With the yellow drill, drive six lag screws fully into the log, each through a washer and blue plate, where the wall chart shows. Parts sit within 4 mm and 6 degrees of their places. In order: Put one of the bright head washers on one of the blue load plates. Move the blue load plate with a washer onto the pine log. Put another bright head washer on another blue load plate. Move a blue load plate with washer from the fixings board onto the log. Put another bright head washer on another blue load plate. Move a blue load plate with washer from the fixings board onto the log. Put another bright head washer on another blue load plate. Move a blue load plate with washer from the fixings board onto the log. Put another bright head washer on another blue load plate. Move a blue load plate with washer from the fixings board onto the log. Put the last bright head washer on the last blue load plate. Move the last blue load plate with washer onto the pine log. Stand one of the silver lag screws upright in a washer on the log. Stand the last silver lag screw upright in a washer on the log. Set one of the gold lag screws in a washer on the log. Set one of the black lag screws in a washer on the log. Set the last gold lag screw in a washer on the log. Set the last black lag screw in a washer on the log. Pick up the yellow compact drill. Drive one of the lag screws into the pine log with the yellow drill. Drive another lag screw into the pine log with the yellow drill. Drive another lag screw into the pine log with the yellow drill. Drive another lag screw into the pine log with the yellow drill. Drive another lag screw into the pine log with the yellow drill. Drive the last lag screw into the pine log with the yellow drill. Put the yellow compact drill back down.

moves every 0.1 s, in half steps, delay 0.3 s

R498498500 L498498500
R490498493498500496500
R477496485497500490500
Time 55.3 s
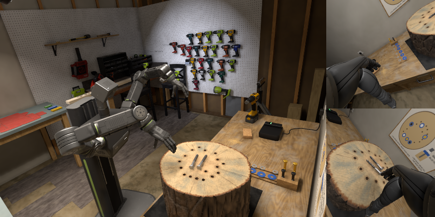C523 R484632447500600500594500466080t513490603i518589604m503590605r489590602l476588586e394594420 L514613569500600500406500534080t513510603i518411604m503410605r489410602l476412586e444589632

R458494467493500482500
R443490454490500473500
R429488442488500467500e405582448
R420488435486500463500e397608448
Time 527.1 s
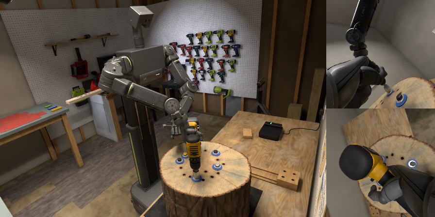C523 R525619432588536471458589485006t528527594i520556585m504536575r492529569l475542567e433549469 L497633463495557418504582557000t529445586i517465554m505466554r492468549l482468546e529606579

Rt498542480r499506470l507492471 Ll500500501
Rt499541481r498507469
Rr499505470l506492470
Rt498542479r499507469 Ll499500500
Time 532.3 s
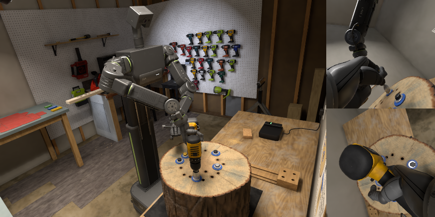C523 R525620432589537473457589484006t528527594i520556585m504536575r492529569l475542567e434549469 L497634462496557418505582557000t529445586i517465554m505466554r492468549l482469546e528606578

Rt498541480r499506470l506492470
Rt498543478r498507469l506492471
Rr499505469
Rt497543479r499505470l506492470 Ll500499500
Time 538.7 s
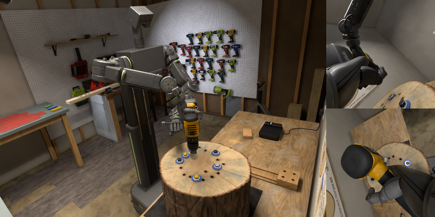C523 R525593432588537471458589484029t529519594i519584600m505538576r492529569l475543567e427536469 L496628463494557418504582557000t529445586i517465554m505466554r492468549l482469546e531606579

R541480543494466498500e516502501 L596490598508502500500
R547504549492460496500e520518497 L602490600508504498500
R547518555490456493500e518520497 L602480598510504499500
R544522559490456493500 L600468596514506499500
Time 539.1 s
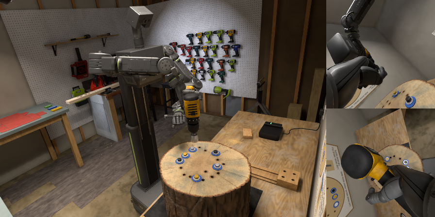C523 R528575434591535478460589479029t529519594i519584600m505538576r492529569l475543567e427530471 L505624475494560420504580560000t529445586i517465554m505466554r492468549l482468546e546603592

R542520563489456491500 L597450592518506499500
R542518565489456491500 L591434586524508499500
R540518567489456489500 L585416579528508500500
R538518568487458487500 L580402571532508500500
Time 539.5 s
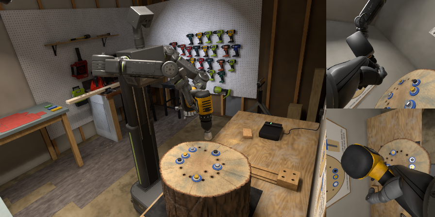C523 R537579443596529499472589464029t529519594i519584600m505538576r492529569l475543567e429534470 L521621491492566425506575565000t529445586i517465554m505466554r492468549l481469546e561593608

R534516568485458485500 L572390561534510500500e559292526
R530514570485460485500 L567382554536510500500
R528512572483460485500 L563376552538510500500
R526510574483462483500 L561374550538510500500
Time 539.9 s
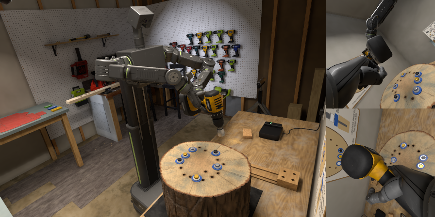C523 R543583452596522519489588454029t529519594i519584600m505538576r492529569l475543567e431538469 L534610502490575435509566575000t529445586i517465554m505466554r492468549l481469546e571574615

R523508576481462481500 L561372550538510498500
R519508575481464479500e518526501 L563370548536508498500e424278501
R516504569483468479500 L559378546534508498500e427334510
R512502565483474481500 L555390543534506498500e441390514
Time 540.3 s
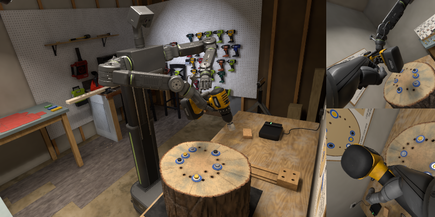C523 R549586464591514539511583445029t529520594i518584600m505538576r492529569l475543567e433544469 L544592511485586452514550586000t529445586i517465554m505466554r492468549l481469546e575537618

R510500563483476481500 L551398543536506496500e457430513
R510500569481474477500 L555394543538506496500e467452510
R508500573480474475500 L552386539538508496500e476468499
R505498574478474471500e506566508 L535378522540510496500e482476473
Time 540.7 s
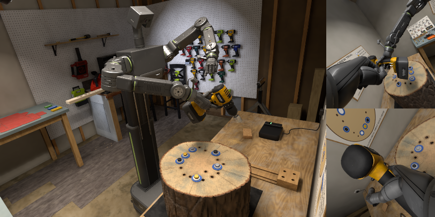C523 R552588475584505555533575442029t529520594i518584600m505538576r492529569l475543567e434549469 L553572518483593469519534592000t529445586i517465554m505466554r492468549l481469546e565508621

R503494574478476469500e497592514 L504388496540510496500e487484443
R500494572476480466500 L462422462530506498500e485484417
R496492568476482464500 L428462433520504497500
R492490564476486462500 L411490420
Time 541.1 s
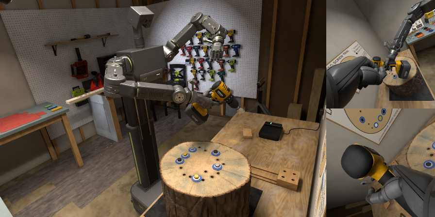C523 R554590488574498568555559441029t529520594i518584600m505538576r492529569l475543567e435561470 L562552525482598493525512596000t529445586i517465554m505466554r492468549l481469546e559501621

R488488563476488460500 L412504427
R486484559476492458500 L427508443
R486484559476496458500 L448506463
R484482557477500456500 L471502482
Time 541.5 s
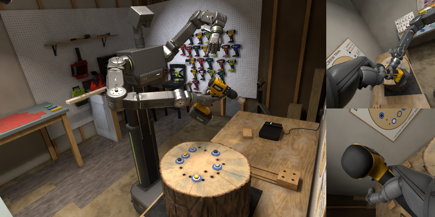C523 R554589500565491576572538442029t529520594i518584600m505538576r492529569l475542567e433582477 L552546514483598505528500596000t529445586i517465554m505466554r492468549l481469546e555497607

R483482553477504456500 L486500495
R481482549479506457500
R479482543480510459500
R480480537482510465500e525584642
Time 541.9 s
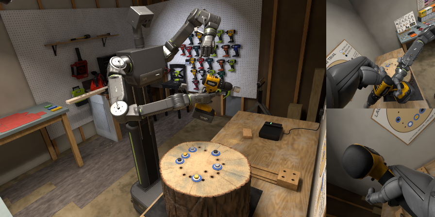C523 R551588509560485579580512441029t529519594i518584600m505538576r492529569l475542567e431603492 L544547507483598505528500596000t529445586i517465554m505466554r492468549l481469546e553496601

R482484527486510473500e535568640
Re532540600
Re521516549
Re513502513
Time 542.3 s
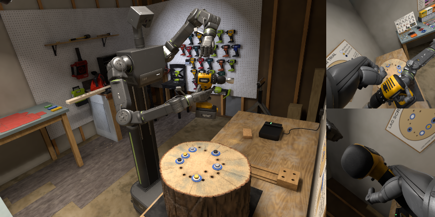C523 R548586515560478577577489437029t529519594i518584600m505538576r492529569l475542567e433618515 L544547507483598505528500596000t529445586i517465554m505466554r492468549l481469546e553496601

Re508498496
R496490504492500498500e504496492
Re505496490
Re505496490
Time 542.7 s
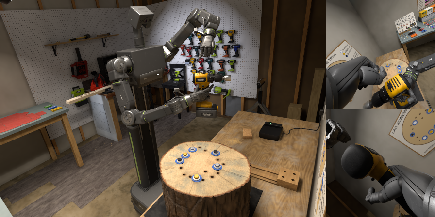C523 R547586516561477576575485435029t529519594i518584600m505538576r492529569l475542567e435620522 L544547507483598505528500596000t529445586i517465554m505466554r492468549l481469546e553496601

Re505496490
Re505496490
Re505496490
R498494502492500500500e504496492 L494498502
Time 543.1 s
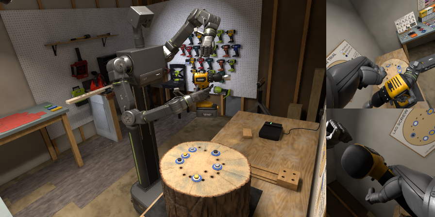C523 R547586516561477576575483436029t529519594i518584600m505538576r492529569l475542567e435621522 L544547507483598505528500596000t529445586i517465554m505466554r492468549l481469546e553496601

R496494500e504498494 L492500500
R494494500490500499500e504498494
Re504498494
Re504496492
Re502496492
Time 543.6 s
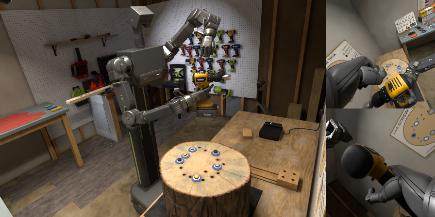C523 R547586516561478576574482436029t529519594i518584600m505538576r492529569l475542567e436621522 L544547506483598505528500596000t529445586i517465554m505466554r492468549l481469546e553496601

Re503496490
R498492504494500500500e503496490
Re503496490
Re503496490
B499501499
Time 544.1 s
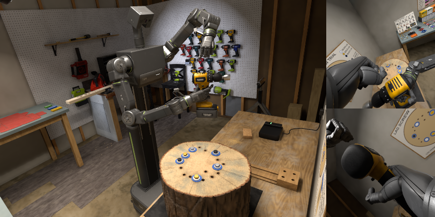C523 R547586516560478577574481436029t529519594i518584600m505538576r492529569l475542567e436621522 L544547506483598505528500596000t529445586i517465554m505466554r492468549l481469546e553496600

B497504496
B493509490
B490514485
B487519480
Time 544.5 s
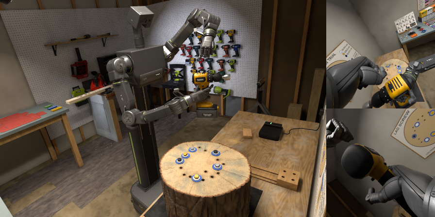C523 R547586515561478576574481436029t529519594i518584600m505538576r492529569l475542567e435621523 L543548506483598505528500596000t529445586i517465554m505466554r492468549l481469546e553496601

B483524475
B480529470
B477533466
B475537462
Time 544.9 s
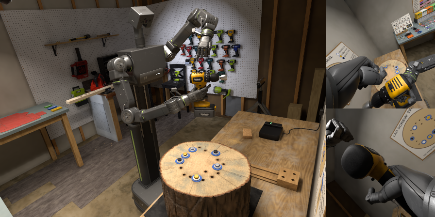C523 R543586519565478573570481431029t529519594i518584600m505538576r492529569l475542567e433621534 L540547510484598506534500594000t529445586i517465554m505466554r492468549l481469546e555496604

B472541458
B470545454
B468548450
B466551447
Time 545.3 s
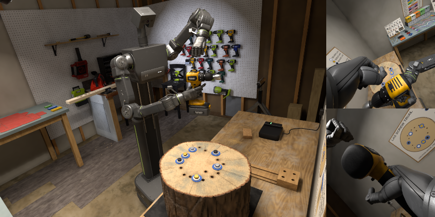C523 R539586528573478565562481424029t529519594i518584600m505538576r492529569l475542567e430621555 L534547519484598508544500590000t529445586i517465554m505466554r492468549l481469546e559496611

B464554445
B463556443
B462558440
B461560439
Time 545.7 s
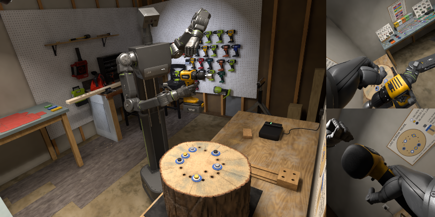C523 R533586540582478552549481415029t529519594i518584600m505538576r492529569l475542567e430620584 L527547533486599510558500582000t529445586i517465554m505466554r492468549l481469546e567496619

R502492504494500502500 B460561438
B460561437
B460562436
B460562437
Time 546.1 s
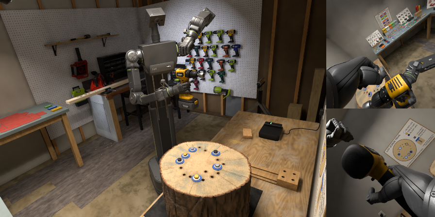C523 R530586556591479536533481407029t529520594i518584600m505538576r492529569l475542567e437620617 L522547549488599512572500570000t529445586i517465554m505466554r492468549l481469546e577496627

B460561438
B461560439
B462559440
B463557441
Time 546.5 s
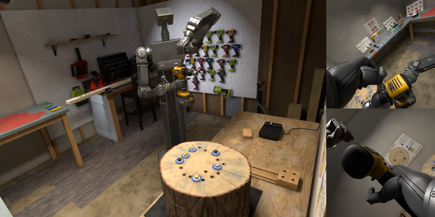C523 R529586572596479519514480403029t529520594i518584600m505538576r492529569l475542567e450620650 L521547567490599514584500555000t529445586i517465554m505466554r492468549l481469546e589497632

B464554444
B466551447
B467549450
B469546453
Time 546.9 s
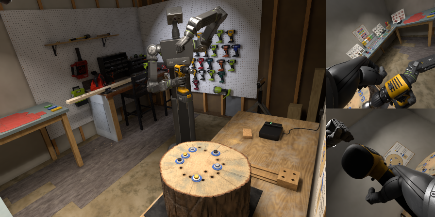C523 R531586585598479503499480402029t529520594i518584600m505538576r492529569l475542567e462620671 L522547582493598516591500541000t529445586i517465554m505466554r492468549l481469546e598497635

B472542457
B475537461
B477533465
B479529469
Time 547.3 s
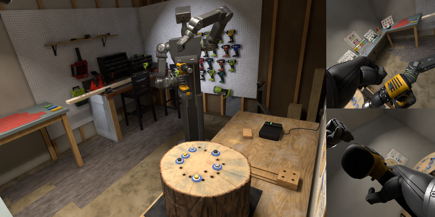C523 R535586599597479487483480403028t529520594i518584600m505538576r492529569l475542567e484620698 L526547597495598517597500525000t529445586i517465554m505466554r492468549l481469546e611497637

B483525474
B486520479
B489515484
B492511489
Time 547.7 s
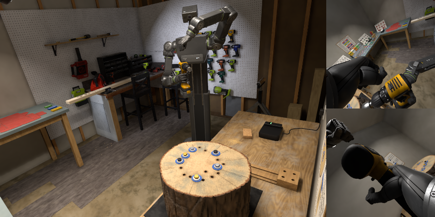C523 R538586606595479478474480406028t529520594i518584600m505538576r492529569l475542567e497621709 L529547605497598517599500516000t529445586i517465554m505466554r492468549l481469546e617497637

B496506494
hold
hold
hold
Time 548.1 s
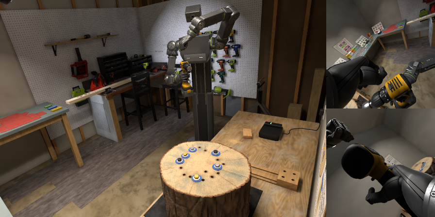C523 R540586608594479475470480407028t529520594i518584600m505538576r492529569l475542567e502621713 L530547608497598517599500513000t529445586i517465554m505466554r492468549l481469546e620497637

Lt499505505i500504510m500501503r500501501
Lt499522516i500500534m500500520r500504509l501501503
Lt490543520i501475550m499478544r499492538l501501523
Lt487553513i501444541m499450546r497465551l498481542
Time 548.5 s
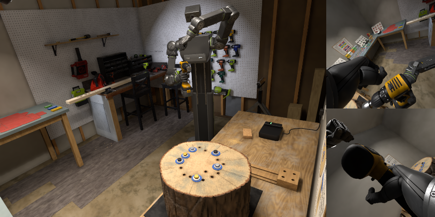C523 R539586608594478475470480407028t529520594i518584600m505538576r492529569l475542567e502621714 L529548608498598517599500512000t529446587i517466555m505467554r492468549l481469546e620496637

Lt486544503i500446520m499451531r498441541l493450538
Lt491527497i500466500m500466509r499447518l494442517
Lt495513497m500483500r500470501l498463500
Lm500490500r500489498l500484494
